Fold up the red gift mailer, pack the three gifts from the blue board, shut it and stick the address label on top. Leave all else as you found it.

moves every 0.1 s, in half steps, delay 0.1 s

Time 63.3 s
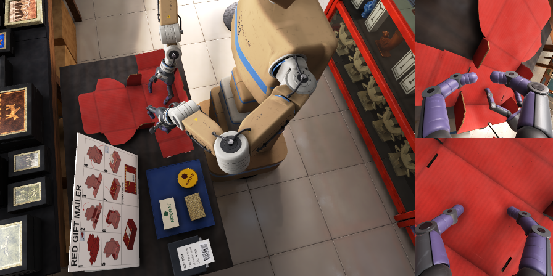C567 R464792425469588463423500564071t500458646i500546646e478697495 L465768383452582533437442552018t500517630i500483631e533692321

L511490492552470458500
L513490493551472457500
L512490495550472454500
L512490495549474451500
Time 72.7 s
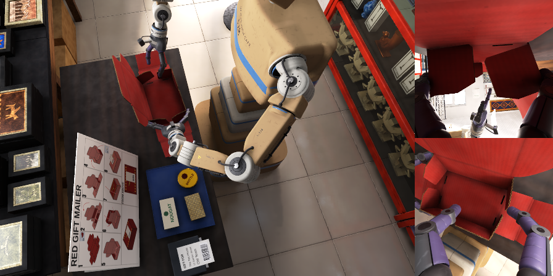C567 R462761441481590461442522579076t500454646i500546646e478676518 L475785398471547584405497469126t500591635i500411637e543724322

Lt500495503i500509505
R502498501 Li500508505
R495502522500504496500t500507494i500488487
R481508560501512489500t500511488 Lt500497502i500506503
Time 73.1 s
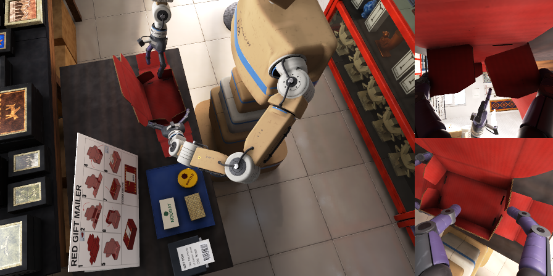C567 R461761440481590461442521579076t500454646i500546646e478675517 L475785398471547584405497469126t500590636i500413638e543724322

R469514590502518483500t500513485i500488486 Lt500499501i500504502
R466516600503520481500t500509493i500498500 Li500503502
R466516600503520481500t500507500i500489499 Li500501501
R467520598504518484500t500497502i500498497 Lt500499501
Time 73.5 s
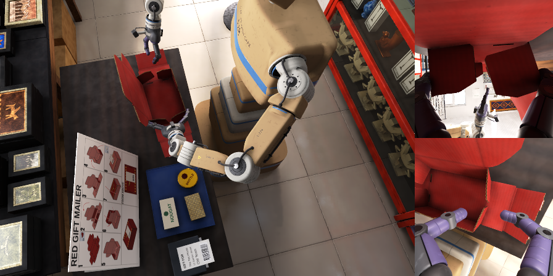C567 R456764456486592464454526585048t500467633i500533633e480678529 L475785398471547584405497469126t500591636i500413638e543724322

R471536587501516485500t500497498i500499495 Li500501501
R478562570496512486500t500499495
R485580544491506491500t500501497 Li500501500
R494594524488502496500t500502498i500501500 Lt500498501
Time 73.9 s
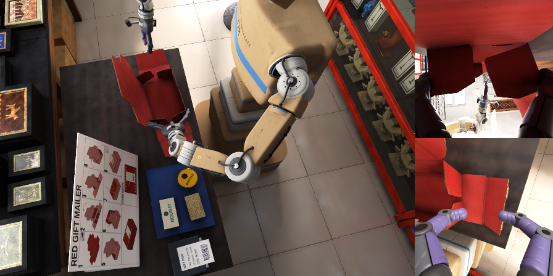C567 R450772473493594466466530589046t500467632i500530631e482683540 L475785398471547584405497469126t500592635i500410637e543724322

R503582499492500502500t500501499
R511564476501502507500
R516538454509502509500e483520452
R520518442513502509500e477506433 Li500505503
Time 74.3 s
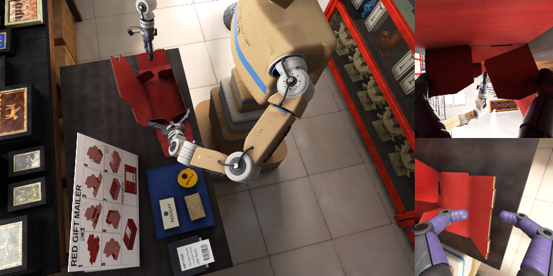C567 R450789474493592462467534588046t500469630i500531630e482695540 L475785398471547583405497469126t500592635i500409636e543724322

R521496445514502508500e481490435 Lt500497502i500506504
R518468455511502506500 Li500507504
R516454463
R515458460
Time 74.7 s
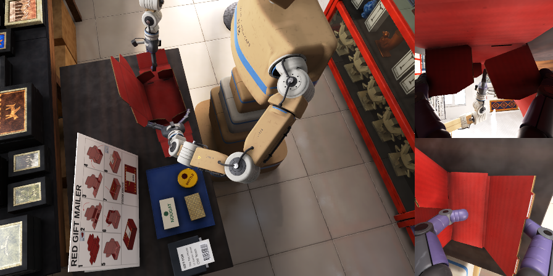C567 R453790464488595470467525591046t500469630i500532631e478693528 L475785398471547584405497469126t500592635i500409636e543724322

R516464454501500498500 Lt500498501i500505503
R520462447
R518468455i500496499
R512482474i500494499 Lt500496502i500507504
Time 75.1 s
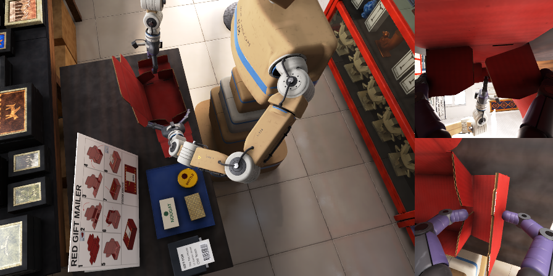C567 R456782455488595471468524592050t500469630i500535631e477688522 L475785398472547584405497469126t500592634i500410636e544724322

Ri500493499 Lt500495504i500511506
Ri500492499 Lt500494504i500513507
Ri500491499 Lt500494504i500514507
Lt500495503i500512506
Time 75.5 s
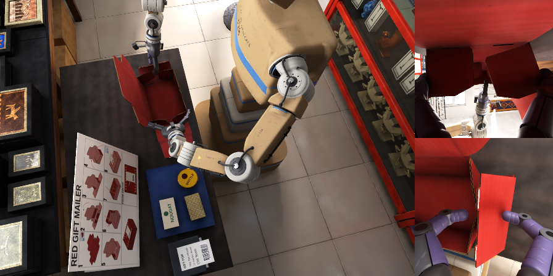C567 R457780452488595471468524592049t500469630i500535631e477687519 L475785397472547584405497469126t500591635i500411636e543723322

Ri500492499 Li500508504
Ri500493499 Lt500498501i500505503
hold
Lt500499501i500504502
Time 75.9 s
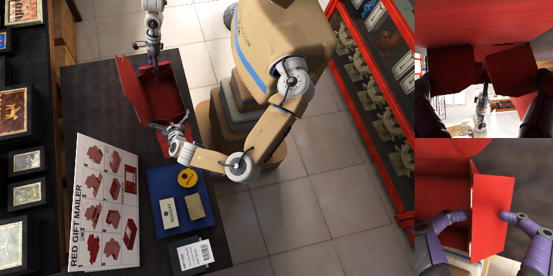C567 R457780452488595471468524592045t500469630i500531630e477687519 L475785397472547584405497469126t500590636i500414638e543723322

Li500503502
hold
Ri500496500 Li500503502
Lt500498501i500502501
